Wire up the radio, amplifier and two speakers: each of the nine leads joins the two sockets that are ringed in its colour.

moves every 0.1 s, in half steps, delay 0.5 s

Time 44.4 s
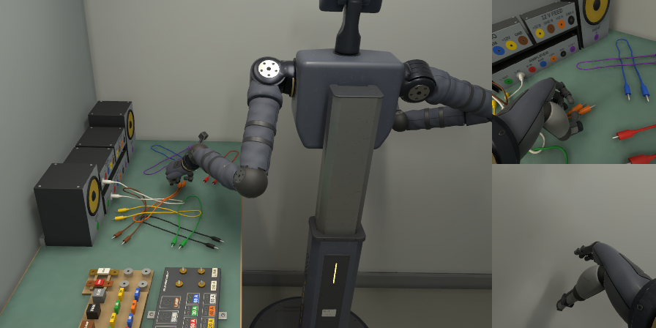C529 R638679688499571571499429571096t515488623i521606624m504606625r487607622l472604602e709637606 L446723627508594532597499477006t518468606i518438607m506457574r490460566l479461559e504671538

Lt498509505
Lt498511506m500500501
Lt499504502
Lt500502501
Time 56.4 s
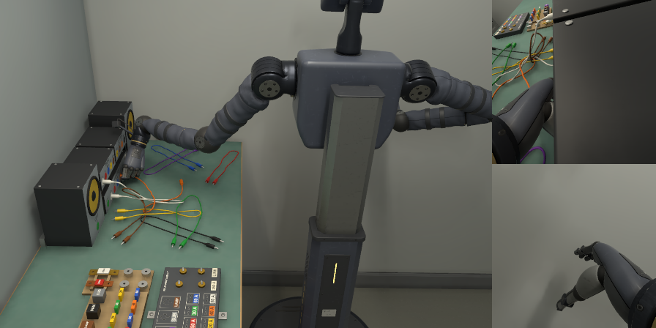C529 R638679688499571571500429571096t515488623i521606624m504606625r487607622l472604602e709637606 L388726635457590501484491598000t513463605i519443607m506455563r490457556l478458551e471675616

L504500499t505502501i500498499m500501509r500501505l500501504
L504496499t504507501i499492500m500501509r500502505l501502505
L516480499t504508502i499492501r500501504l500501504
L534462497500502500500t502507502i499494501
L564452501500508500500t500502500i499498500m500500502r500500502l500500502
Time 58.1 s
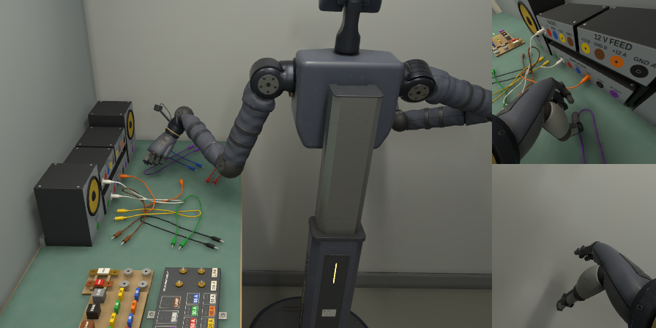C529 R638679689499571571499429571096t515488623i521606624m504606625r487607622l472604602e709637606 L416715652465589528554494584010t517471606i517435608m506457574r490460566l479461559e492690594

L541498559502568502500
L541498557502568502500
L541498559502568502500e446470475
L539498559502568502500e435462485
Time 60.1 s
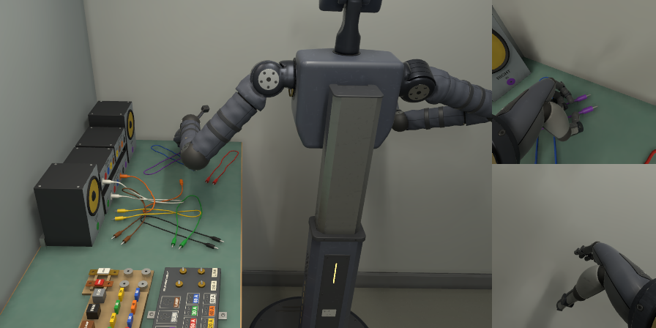C529 R638679688499571571499429571096t515488623i521606624m504606625r487607622l472604602e709637606 L451721696531587537576500435010t517471606i517435608m506457574r490460566l479461559e465674583

hold
hold
hold
hold
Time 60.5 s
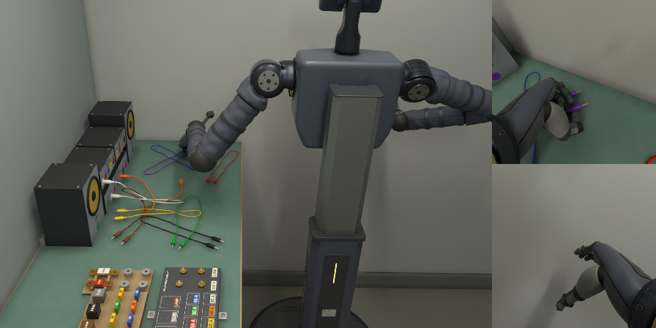C529 R638679689499571571499429571096t515488623i521606624m504606625r487607622l472604602e709637606 L454729700531587537577500436010t517471606i518436608m506457574r490460566l479461559e469677587

Li500500501
L497504503t500495500i501505500
L493504506
Li500505500
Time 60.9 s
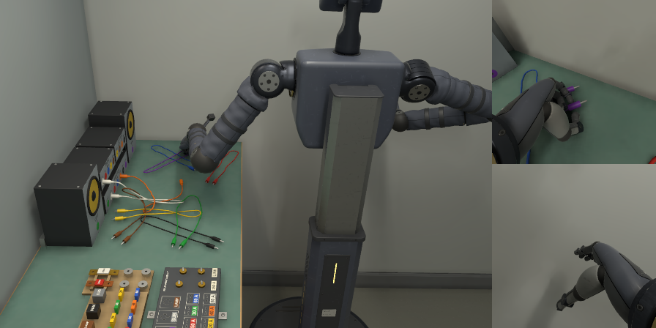C529 R638679688499571571499429571096t515488623i521606624m504606625r487607622l472604602e709637606 L455730700531587538577500436010t518471606i518436608m506457574r490460566l479461559e470678587

Lt499497500i500505500
Li500505500
Lt500499499i501503499
Lt501491496i502509495m500500497r500500498l500499498
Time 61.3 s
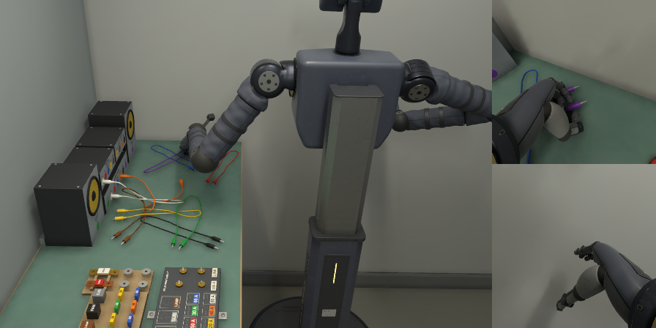C529 R638679688499571571500429571096t515488623i521606624m504606625r487607622l472604602e709637606 L455730701531587538577500436009t518470606i518437608m506457574r490460566l479461559e470678588

L500500498t501484492i503515491r500500497
L500478498t501483491i503516490m500500497l501500497
L497454497500496500500t501485492i502514492m500500497r500500497l501500498
L484446483498476498500t501490495i502510495m500500497r500500497l501500498
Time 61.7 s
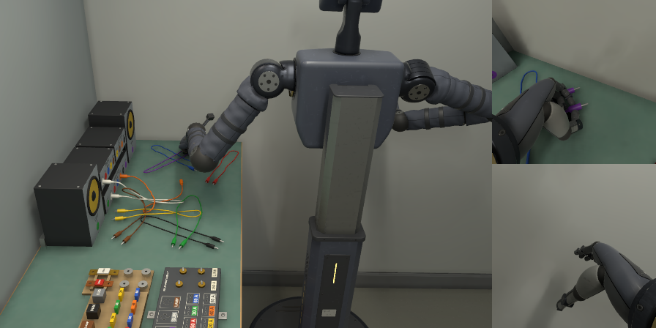C529 R638679688499571571500429571096t515488623i521606624m504606625r487607622l472604602e709637606 L454730701531587538577500436003t518467607i518442608m506457574r490460566l479461559e470678588

L469456468495452495500t501493496i501507496m500500497l500500498e532522487
L458474458495438495500t501492495i500508495m500500497r500500497l500500498
L455490454495434495500t501490494i500510494m500500497l500500498
L453498455494432493500t501488494i501511494m500500497r499499497l500499498
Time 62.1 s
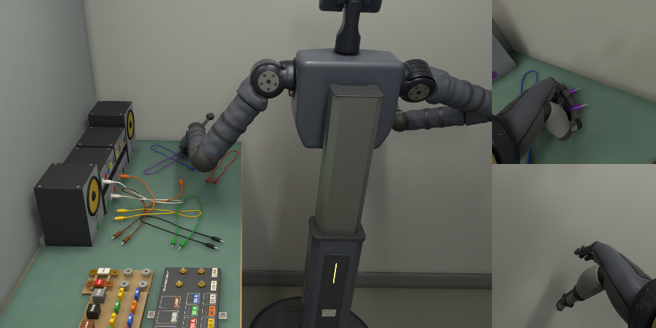C529 R638679689499571571499429571096t515488623i521606624m504606625r487607622l472604602e709637606 L454727701531587538577500437000t518466606i519444608m506457571r491460563l479461557e469677587

L453500455496430493500t501487493i502513493m500500497l500499498
L453500455496430493500t502485491i503514491m500499498e542520532
L453500455498430492500t502483491i503515490m500499498r500499499l500499499e531514538
L453500455498430492500m500499499l500499499e526512546
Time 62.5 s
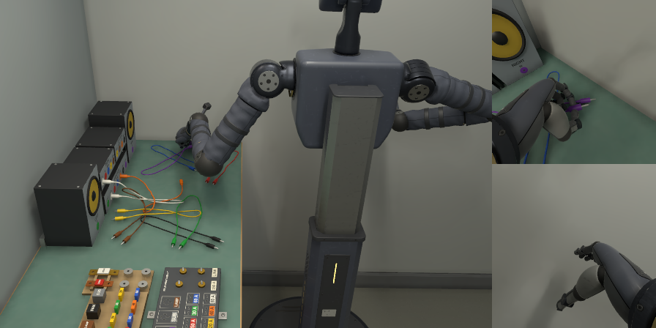C529 R638679688499571571499429571096t515488623i521606624m504606625r487607622l472604602e709637606 L448720695521588543593497462001t518466606i519444608m506456568r491460560l479460554e475682585

L453500455500430492500r500499499e521508551
L454498457500430492500t502484490r500499499e516502554
L454498457500430492500e508496556
L454500457503432493500
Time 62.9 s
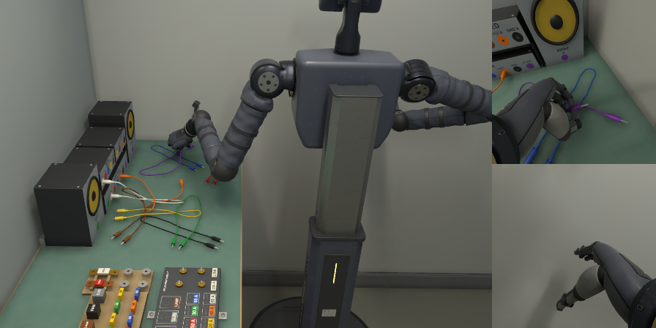C529 R638679689499571571499429571096t515488623i521606624m504606625r487607622l472604602e709637606 L436719684500588547598490519001t517466606i519444608m506456564r490459557l479459552e488688592

L452500457505432493500t501485492i502514491r500499499
L452500457505430493500t502484491i503515490
L452500457505432495500t501486492i502514491
L448506460505436497500t501487493i502513492
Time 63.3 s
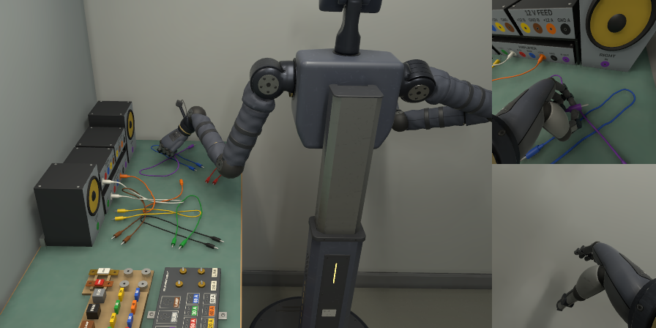C529 R638679689499571571499429571096t515488623i521606624m504606625r487607622l472604602e709637606 L425719674482589543574484565001t518466606i519444608m506455563r490458556l478458551e492689603

L445518463505442497500t501492495i502508495m500499499l500500499e462470541
L452532476503462497500t501493496i501507496
L465536489502484500500t501492495i500508495
L481524498t501490495i501510494
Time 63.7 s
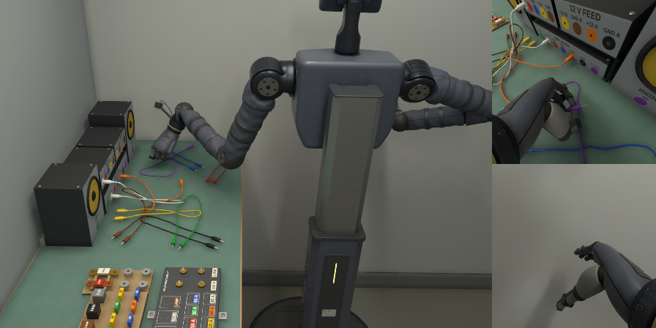C529 R638679689499571571499429571096t515488623i521606624m504606625r487607622l472604602e709637606 L415719666469589534537478590001t517465606i519444608m506455563r490457556l478458551e491687612

Lt501488494i501511493l500500501
Lt501489495i501510494
L502500500t501493496i499507496
hold
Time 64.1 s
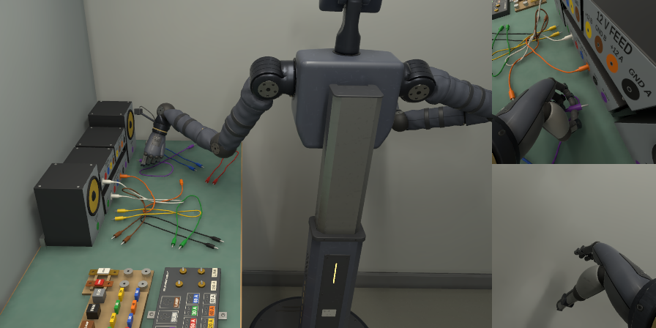C529 R638679689499571571499429571096t515488623i521606624m504606625r487607622l472604602e709637606 L404723658459589523498474597002t517466606i520444608m506454562r490457555l478458550e484681621

hold
L488500501500498498500
L478498501499496496500
L473496500499494496500
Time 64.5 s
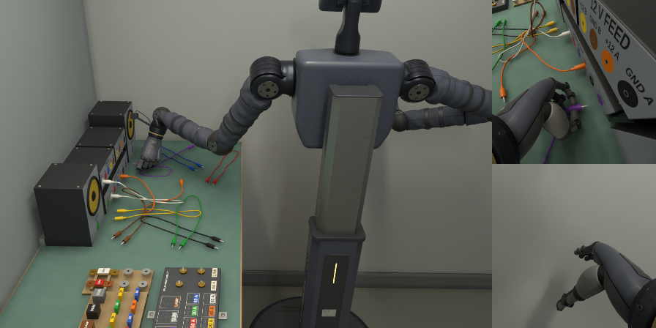C529 R638679689499571571499429571096t515488623i521606624m504606625r487607622l472604602e709637606 L401726658459588522496474596002t517466607i520444608m506454562r490457555l478458551e483680622

L473498500501494496500
L482500500
L490498500
L494498499
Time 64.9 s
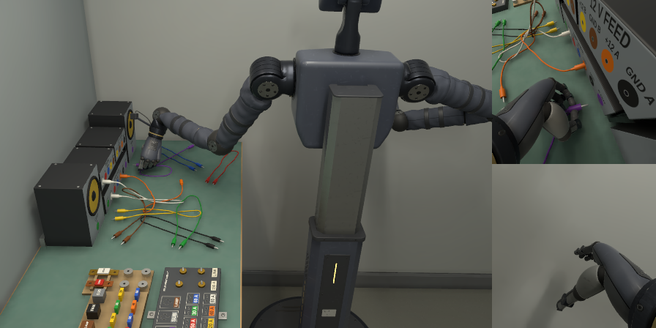C529 R638679689499571571499429571096t515488623i521606624m504606625r487607622l472604602e709637606 L400726658459589522496474596002t517466606i519444608m506454562r490457555l478458551e482679622

L494498499
hold
L498500500
hold
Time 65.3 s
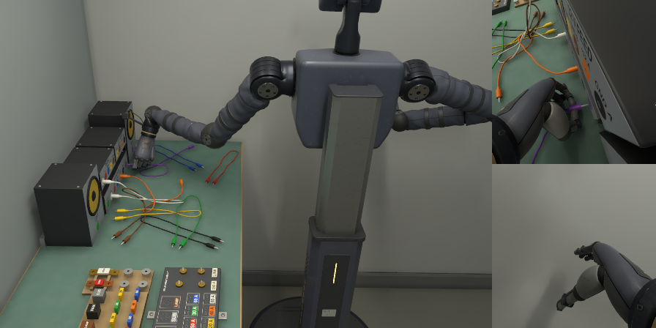C529 R637679689499571571499429571096t515488623i521606624m504606625r487607622l472604602e709637606 L395726658461590521491474596002t517466606i519444608m506454562r490457555l478458551e476675626

hold
L492500500t501491495i501509495m500501501r499500501l501500500
L484500499t502487493i502512493
L480500500t502485492i502514491
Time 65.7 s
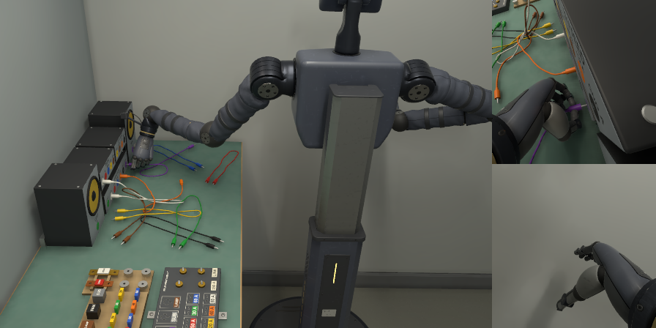C529 R638679689499571571499429571096t515488623i521606624m504606625r487607622l472604602e709637606 L394726657461590521491474596002t517466606i519444608m506454562r490457555l478458551e476674626

L475500499t503482490i504517489
L477500499t503480487i504519486
L475498499500500500500t505477485i505521484
L473498500t506475484i505523482
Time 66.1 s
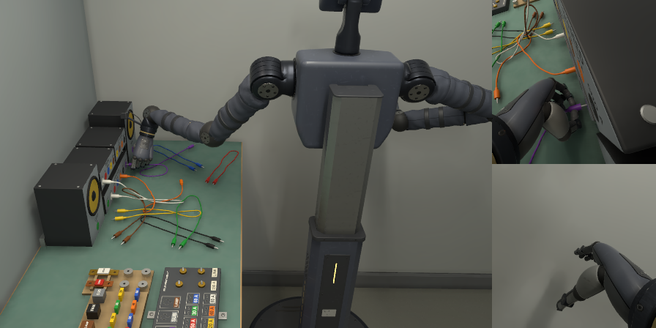C529 R638679689499571571499429571096t515488623i521606624m504606625r487607622l472604602e709637606 L394726657461590521491474596002t517466606i519444608m506455562r490457556l478458551e475674626

L473498500t507474482i506525479r500500499
L479498498
hold
Lt508474481
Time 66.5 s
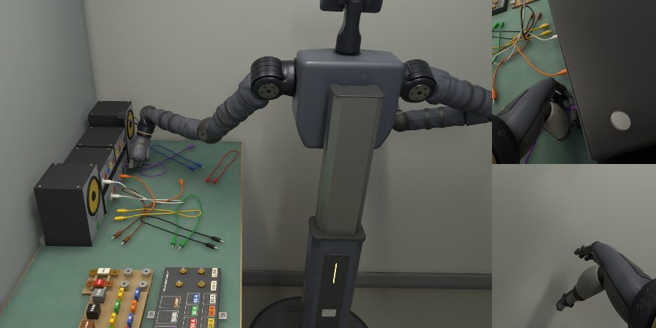C529 R638679688499571571500429571096t515488623i521606624m504606625r487607622l472604602e709637606 L391726658461590521491474596000t515465605i519444608m506455563r489457556l478458551e472670627

hold
hold
L494498499t504486492i503515491
L504500499500500500500t500501500i500501500
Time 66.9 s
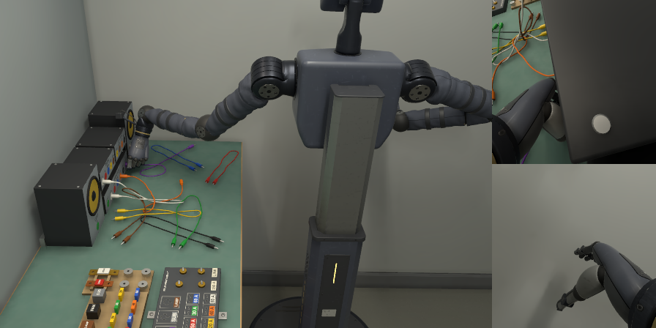C529 R638679689499571571500429571096t515488623i521606624m504606625r487607622l472604602e709637606 L390726658462590520491474596000t514464605i519443608m506455563r490457556l478458551e471669628

L506500499t500502500i500499500
L506498499t499503500i499497500
L517482494t499503499i499497499
L536462488500502500500t500505501i499493500m500501503r500501502l500501501
